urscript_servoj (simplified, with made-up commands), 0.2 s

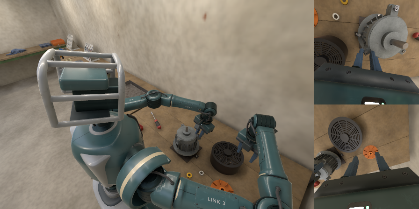R joints 88 63 -81 93 -90 97 -140, 476 -361 253, 0 1 -100, -16 -99 -1, 50. L joints 89 -20 -100 40 -83 94 50, 485 -105 174, -10 16 -98, 17 98 15, 20. Torso joints 447. Base. Camera -29 -423 869, 46 64 -61, 76 -64 -10
right: servoj([1.5442, 1.0985, -1.4145, 1.6271, -1.5673, 1.6963, -2.4511])
right: rq_move(140)
left: servoj([1.5522, -0.3423, -1.7492, 0.6972, -1.4504, 1.6378, 0.8747])
left: rq_move(210)
set_torso([0.447])
set_base([0.000, 0.000, 0.0000])

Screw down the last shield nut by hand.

left: servoj([1.5621, -0.3450, -1.7732, 0.6948, -1.4217, 1.6282, 1.4142])
set_base([0.000, 0.000, -0.0001])
